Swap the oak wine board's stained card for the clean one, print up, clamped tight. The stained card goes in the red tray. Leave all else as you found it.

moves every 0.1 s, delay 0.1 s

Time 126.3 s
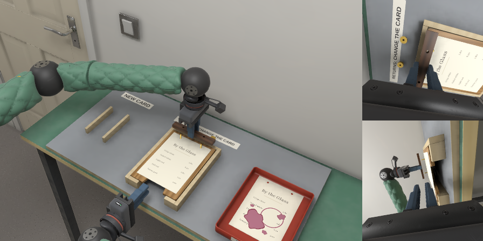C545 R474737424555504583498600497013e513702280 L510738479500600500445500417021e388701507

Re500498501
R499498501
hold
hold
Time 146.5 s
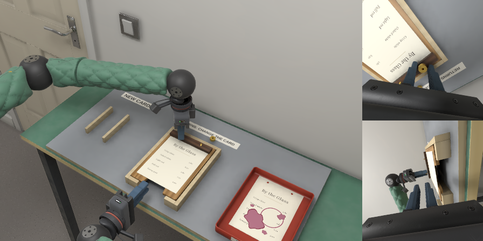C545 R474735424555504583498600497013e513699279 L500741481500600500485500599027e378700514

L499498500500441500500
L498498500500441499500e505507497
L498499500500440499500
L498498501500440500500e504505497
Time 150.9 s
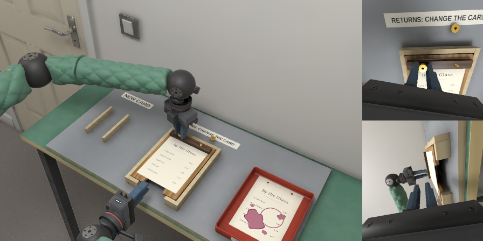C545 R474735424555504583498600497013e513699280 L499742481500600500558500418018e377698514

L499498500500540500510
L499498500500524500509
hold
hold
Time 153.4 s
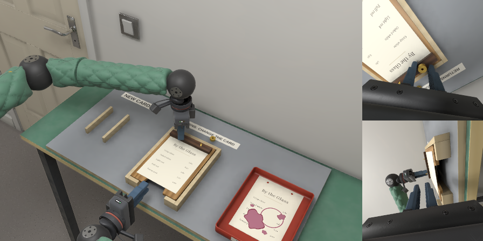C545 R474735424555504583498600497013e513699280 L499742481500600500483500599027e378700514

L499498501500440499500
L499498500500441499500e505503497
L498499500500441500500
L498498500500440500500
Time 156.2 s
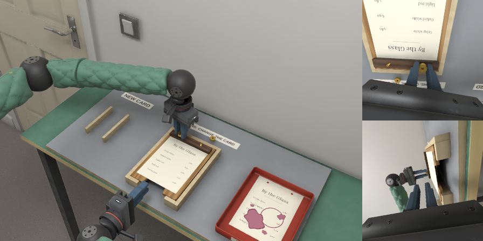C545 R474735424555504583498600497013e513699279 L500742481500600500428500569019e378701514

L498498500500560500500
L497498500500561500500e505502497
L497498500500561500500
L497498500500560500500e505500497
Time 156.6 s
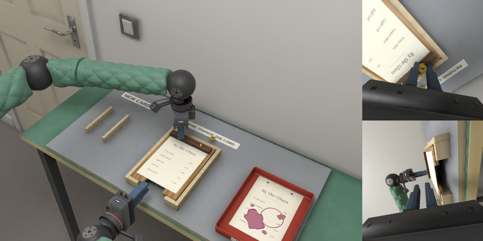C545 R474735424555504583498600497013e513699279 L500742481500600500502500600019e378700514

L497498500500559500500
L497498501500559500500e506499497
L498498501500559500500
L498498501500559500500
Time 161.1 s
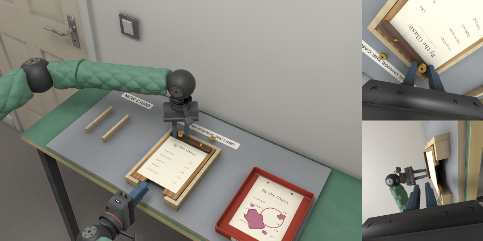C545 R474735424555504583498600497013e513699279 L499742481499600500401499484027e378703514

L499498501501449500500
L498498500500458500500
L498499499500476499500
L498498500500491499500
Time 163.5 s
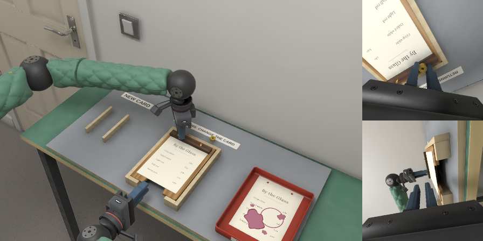C545 R474735424555504583498600497013e513700279 L500742481500600500493500600018e378701514

L497498500500559500500
L497498500500559500500e505502497
L497498501500560500500
L498498501500560500500e505498497
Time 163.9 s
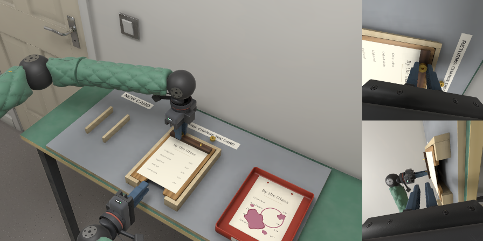C545 R474735424555504583498600497013e513700279 L500742481500600500569500572018e378700514

L498498501500558500500
L498498501500560500500
L498498501500559500500e505501497
L498498501500560500500
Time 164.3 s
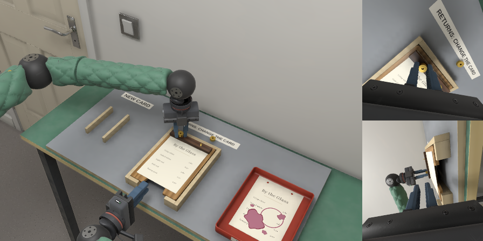C545 R474735424555504583498600497013e513700279 L500742481500600500600500508018e378699514

L498498501500560500500
L498498501500560500500e505501497
L498498500500560500500
L498498500500559500500
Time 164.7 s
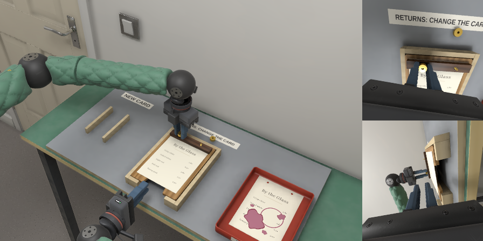C545 R474735424555504583498600497013e513700279 L499742481500600500566500425018e377698514

L498498500500553500500e505501497
L498498500500542500500
L498498500500526500500
hold
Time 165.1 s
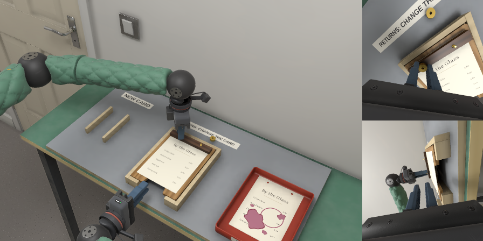C545 R474735424555504583498600497013e513700279 L499742481500600500506500400019e377697514

hold
hold
L499498500500501500515
hold
hold
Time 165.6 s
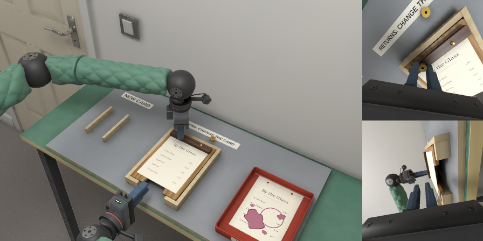C545 R474735424555504583498600497013e513700279 L499742481500600500502500400022e377697514

hold
L498495500
L498488500
L500485501
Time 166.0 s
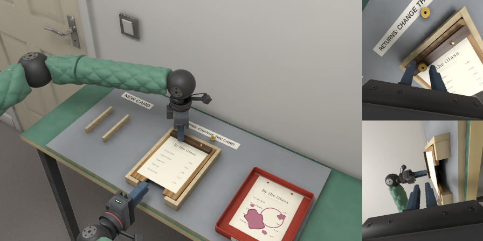C545 R474735424555504583498600497013e513700279 L499741481499600500501500400034e378697514

L502487501500499499500
L504493501500489500500
L506496502500474500500e512501493
L508498502500459500500e512502492
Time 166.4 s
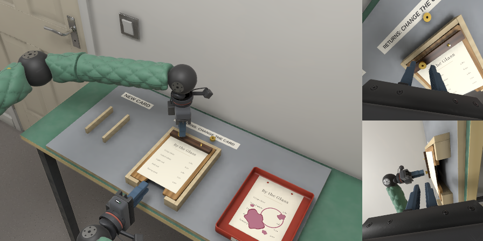C545 R474735424555504583498600497013e513700279 L501737481500600500512500401034e379695513

L508499502500449500500e512502492
L508500502500444500500e515505491
L509498502500442500500e513502491
L509498502500441500500e513504491
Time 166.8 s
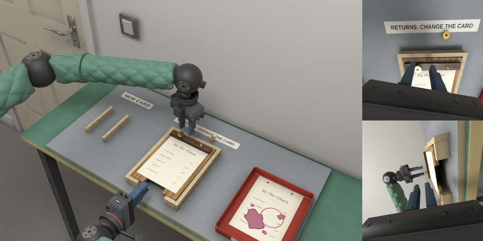C545 R474735424555504583498600497013e513700279 L505737482500600500574500433034e382695511

L508499502500441500500e513505491
L509498502500441500500e514505490
L509498502501442500500e514504490
L509498502501442500500e515502489
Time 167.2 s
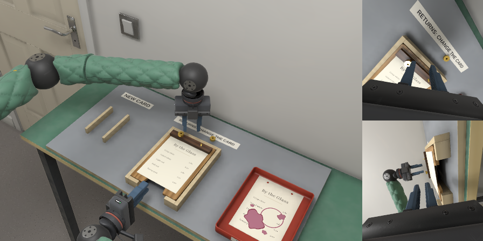C545 R474735424555504583498600497013e513699280 L509737483500600500600500510034e385695509

L508498502500441500500e514502490
L508499502500441500500e515505489
L508498502500442500500e515504489
L509498502500440500500e514505489
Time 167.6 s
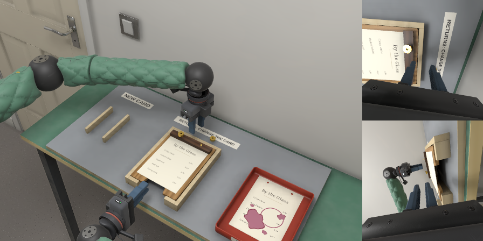C545 R474735424555504583498600497013e513700280 L513737483499600500561500580034e388695507

L509498503500440499500e515505489
L509499502500442500500e514503488
L509499502500442500500
L509498502500442500500
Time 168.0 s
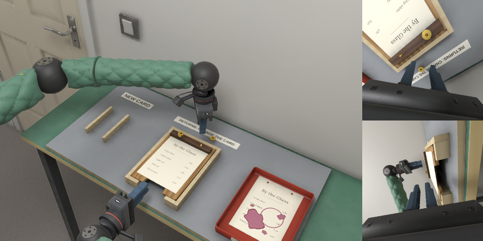C545 R474735424555504583498600497013e513700280 L518737484500600500482500598034e392695504

L508499502501441500500e514505487
L508498502500442500500e516503487
L508497502500441499500e514502488
L509499503500440499500e516505487
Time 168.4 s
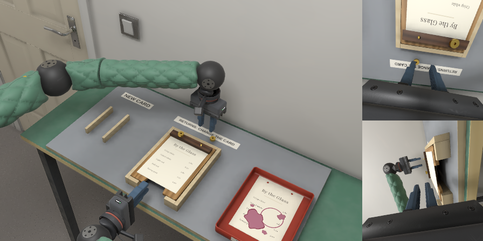C545 R474735424555504583498600497013e513699280 L522737485500600500415500553034e396696501

L509500502500440500500e517505485
L508505502500441500500e518508485
L507511502500442500500e514509487
L505517502500446500500
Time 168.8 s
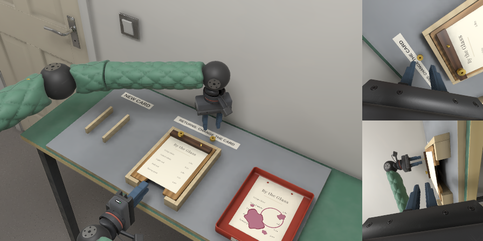C545 R474735424555504583498600497013e513699280 L526739486500600500404500473034e399696498

L502519500500453500500
L500515500501468500500
L499508500501484500500
L499501500500495499500
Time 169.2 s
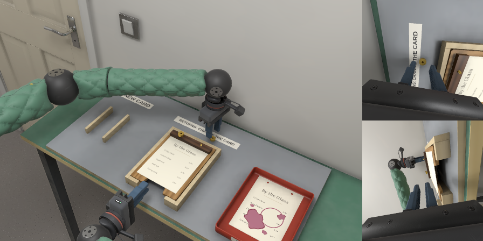C545 R474735424555504583498600497013e513700280 L527746487499600500434500425034e401701496

L498499499
hold
L498498500500500500500
hold
L499499500
L499501500
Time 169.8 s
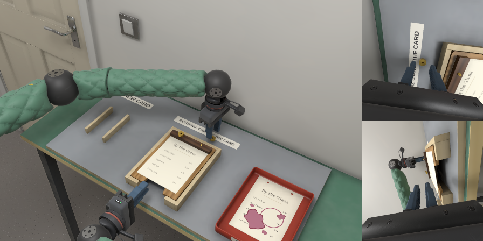C545 R474735424555504583498600497013e513700280 L527746486500600500436500424034e401702496

L498506500
L498512500
L499514500
L499514500
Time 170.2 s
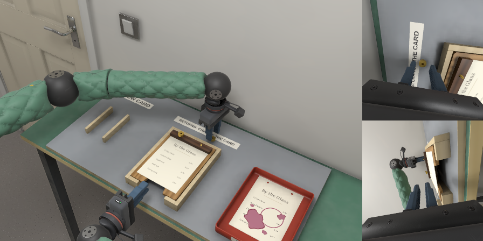C545 R474735424555504583498600497013e513700280 L527748486500600500435500424034e400703496

L499508500
L498503500
hold
L498499500500500500466
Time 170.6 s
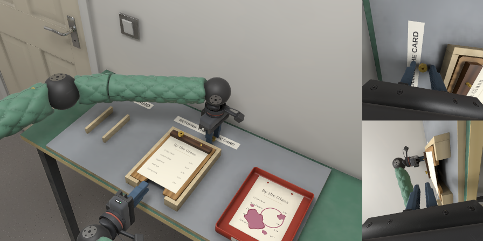C545 R474735424555504583498600497013e513700280 L528754486500600500435500424034e401706496

hold
hold
hold
hold
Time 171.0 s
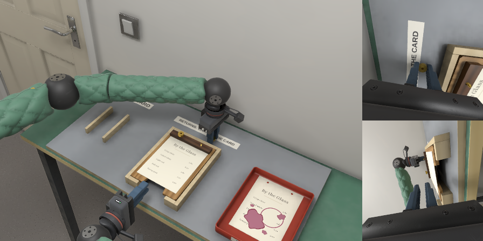C545 R474735424555504583498600497013e513700280 L527754486500600500435500424019e401706496

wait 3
L498493500
L498486500e509494493
L499472500e507486493
L498462499e508482493
L495463494
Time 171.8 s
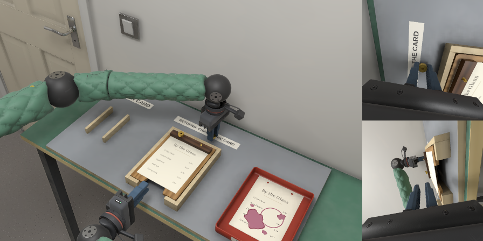C545 R474735424555504583498600497013e513699280 L527749486500600500435500424019e401702496

L490472487
L482485476
L476495467
L476501466
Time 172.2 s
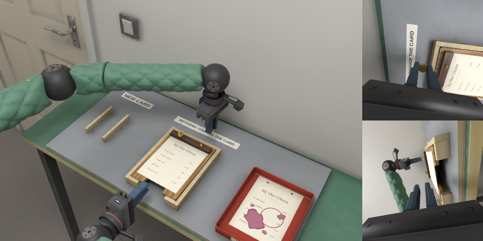C545 R474735424555504583498600497013e513699280 L525738483500600500435500424019e399698498

L480501472e498508502
L488501483e499503500
L494499493e504501497
L498499498
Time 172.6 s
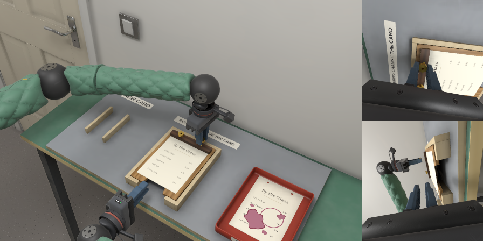C545 R474735424555504583498600497013e513699280 L517738470500600500435500424019e394699502

hold
hold
hold
L498500500
L498502500
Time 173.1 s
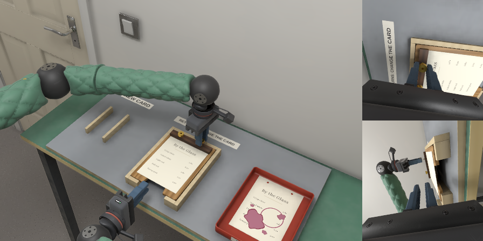C545 R474735424555504583498600497013e513700280 L516738470500600500435500424019e394699502

L498503501
L498503501
L499503500
L499503499
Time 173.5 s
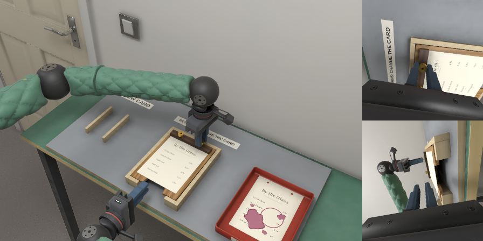C545 R474735424555504583498600497013e513700280 L516740470500600500435500424019e394700502

L498502500
L498500500
hold
hold
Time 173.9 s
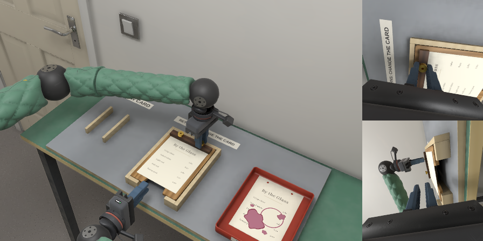C545 R474735424555504583498600497013e513700280 L516741470500600500435500424019e394701502

L499499500500515500500
L499499500500531500500
L499499500500546500500e504499496
L498499500500554500500
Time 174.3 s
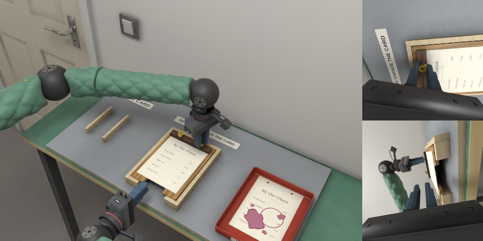C545 R474735424555504583498600497013e513700280 L516741470500600500417500445019e394701502

L498499500500558500500
L498499500500559500500e505500496
L498499500500559500500
L498499500500560500500
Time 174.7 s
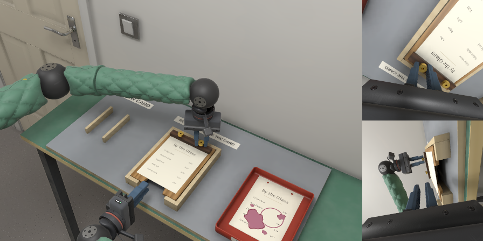C545 R474735424555504583498600497013e513700280 L516741470500600500402500522019e394700502

L499499500500559500500e506501495
L499499500500558500500
L498499500500559500500
L498499500500559500500e505500496
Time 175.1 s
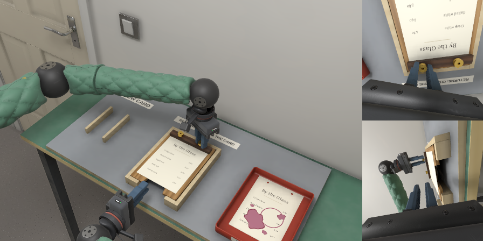C545 R474735424555504583498600497013e513699280 L516741470500600500452500588019e394699502

L498499500500558500500
L498499500500559500500
L498499500500559500500e507501495
L498499500500560500500
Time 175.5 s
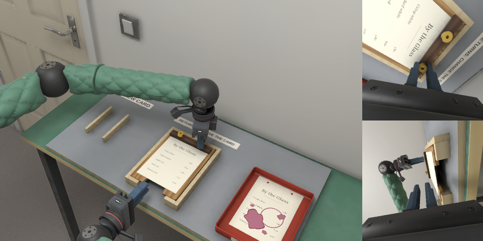C545 R474735424555504583498600497013e513700280 L516741470500600500531500595019e394698502

L498499500500560500500
L498499500500560500500e507502495
L498499500500560500500
L498499500500559500500
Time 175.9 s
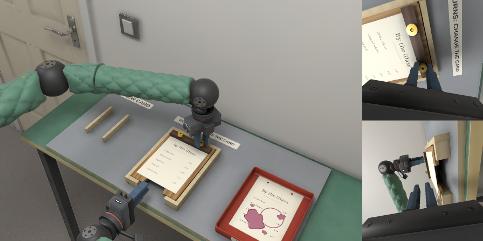C545 R474735424555504583498600497013e513700280 L516741470500600500587500549019e394697502

L498499501500559500500e507503495
L498499501500558500500
L499499501500558500500e506499496
L499499501500559500500
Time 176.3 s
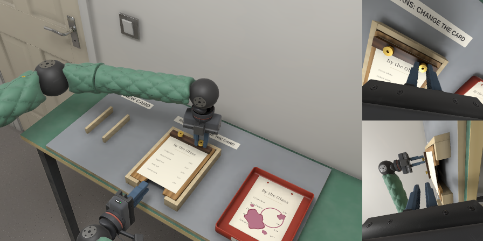C545 R474735424555504583498600497013e513700280 L516741470500600500591500459019e394697503

L499499500500560500500
L498499500500558500500e505503496
L498499500500551500500
L498499500500542500510
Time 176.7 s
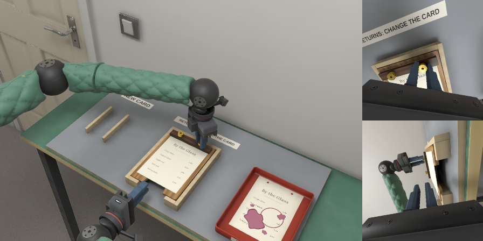C545 R474735424555504583498600497013e513699280 L516741470500600500542500409019e394696503

L499499500500525500508
hold
hold
hold
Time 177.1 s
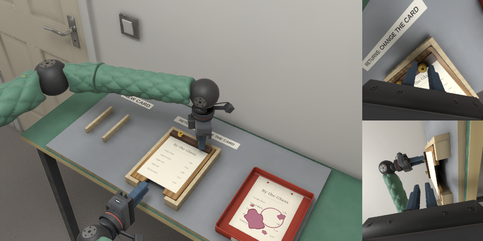C545 R474735424555504583498600497013e513699280 L516742470500600500503500400027e394696502

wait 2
L498497500500485499500e505502497
L498497500500469499500
L498497500500455500500e506503496
L499499500500447500500
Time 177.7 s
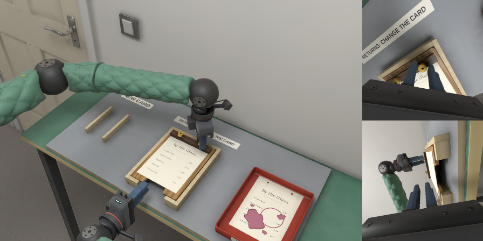C545 R474735424555504583498600497013e513699280 L516741470500600500524500403027e393696503

L499498500500442500500e507503495
L499499500500441500500
L498498500500440500500e507503495
L498499500500442500500
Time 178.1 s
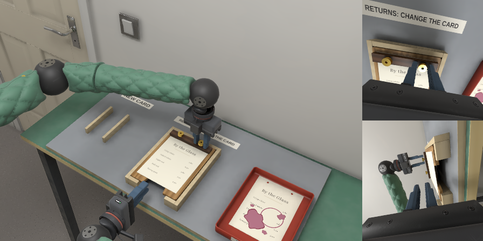C545 R474735424555504583498600497013e513699280 L516741470500600500586500449027e394696503

L498498500500441500500
L499498500500440500500e506504495
L499498500500441500500
L499498500500442500500
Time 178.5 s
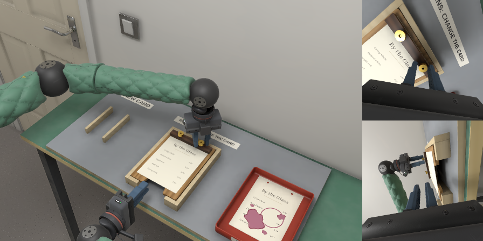C545 R474735424555504583498600497013e513700280 L516741470500600500596500529027e394697502

L498499500500440500500e504505496
L498499500500441500500
L498498500500440500500
L499499500500441500500e505507495
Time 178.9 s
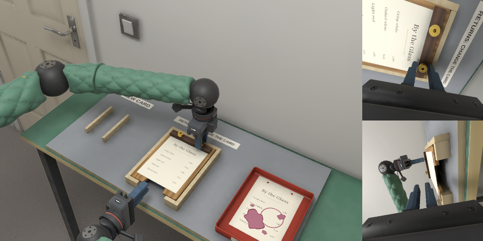C545 R474735424555504583498600497013e513700280 L516741470500600500543500590027e394697502

L499499500500442500500
L498498500500442500500e507502495
L498498500500441500500
L498498500500440499500
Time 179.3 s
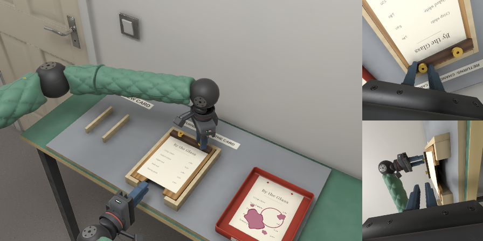C545 R474735424555504583498600497013e513700280 L516741470500600500473500596027e394698502

L498499500500440499500e505507496
L498499500500441500500
L499498500500440500500e507505494
L499499500500441500500
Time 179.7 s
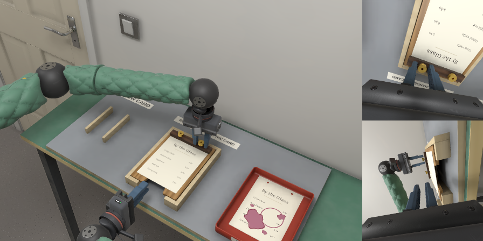C545 R474735424555504583498600497013e513700280 L516741470500600500406500534027e394699502

L499498500500441500500e505505495
L498499500500443500500
L499497500500450499500
L499498500500459499474e504505496
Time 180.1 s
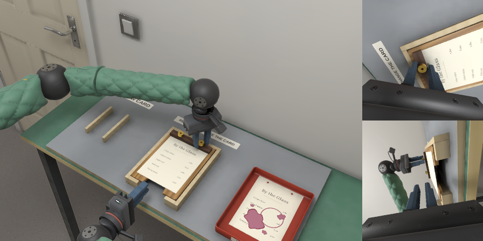C545 R474735424555504583498600497013e513700280 L516741470499600500412500453027e394701502

L498498500500476500500
hold
hold
L498498500500503500500
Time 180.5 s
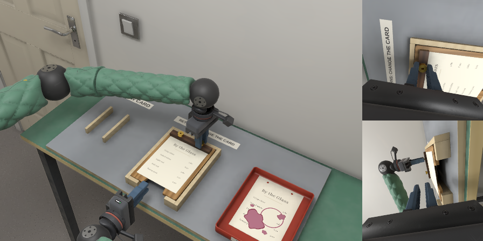C545 R474735424555504583498600497013e513699280 L516741470500600500436500423019e394701502

L498498500500515500500
L498498500500530500500
L499498500500545500500e504498496
L499498500500554500500
